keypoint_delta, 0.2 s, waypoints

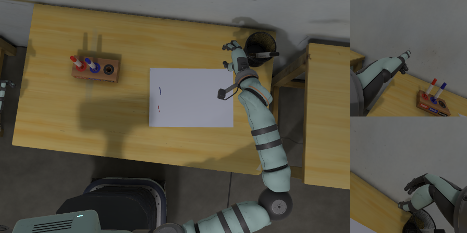R 151 1184 293, -32 89 32, 7 -31 95, 31, tips 13 18 105, 20 61 106, 5 61 105. L -472 1189 177, 82 37 45, 45 9 -89, 0, tips 54 -80 67, 19 -68 89, 4 -71 93. Base. Camera 1398, 0 100 9, 100 0 0

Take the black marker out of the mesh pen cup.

R545497501549513493540510502t500499500i500500500m500500500 L500500500t500499500i500500500m500500500 B500500500
